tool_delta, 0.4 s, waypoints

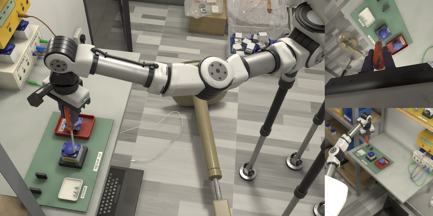R -245 809 599, -10 99 -2, -85 -8 52, 22. Base. Camera 1066, 0 79 61, 100 0 0

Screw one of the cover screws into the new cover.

R502500508500499583478 B500500500
